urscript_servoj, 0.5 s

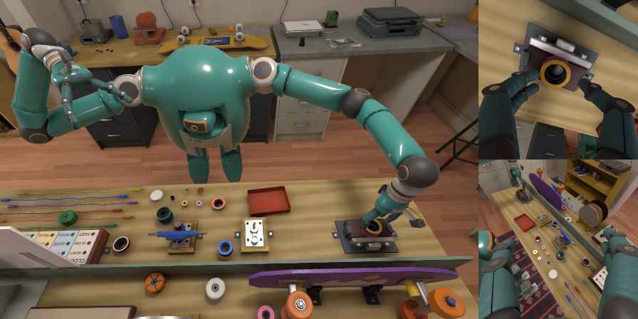R joints 44 74 56 142 -59 97 -65, 277 -239 1214, 61 59 -53, 74 -67 10, 126, tips 0 -75 146, 12 74 147, -12 74 147. L joints 70 74 -42 67 -98 95 -70, 545 491 904, 0 0 -100, 22 -98 -1, 58, tips 0 39 146, 12 -35 147, -12 -37 146. Torso joints 444. Base. Camera 808 72 1543, -67 5 -74, 12 99 -4
servoj([0.7693, 1.2936, 0.9769, 2.4855, -1.0298, 1.6918, -1.1266]) # right
rq_move(0) # right
set_thumb([0.000, -0.075, 0.146]) # right
set_index([0.012, 0.074, 0.147]) # right
set_middle([-0.012, 0.074, 0.147]) # right
servoj([1.2225, 1.2930, -0.7354, 1.1759, -1.7045, 1.6527, -1.2155]) # left
rq_move(137) # left
set_thumb([0.000, 0.039, 0.146]) # left
set_index([0.012, -0.035, 0.147]) # left
set_middle([-0.012, -0.037, 0.146]) # left
set_torso([0.444])
set_base([0.000, 0.000, 0.0000])

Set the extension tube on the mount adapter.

servoj([0.7690, 1.2934, 0.9761, 2.4854, -1.0305, 1.6916, -1.1270]) # right
servoj([1.0299, 1.4518, -0.5711, 1.8387, -1.7631, 1.3197, -0.5608]) # left
rq_move(110) # left
set_thumb([0.000, 0.045, 0.145]) # left
set_index([0.012, -0.044, 0.146]) # left
set_middle([-0.012, -0.043, 0.146]) # left
set_base([0.000, 0.000, -0.0001])
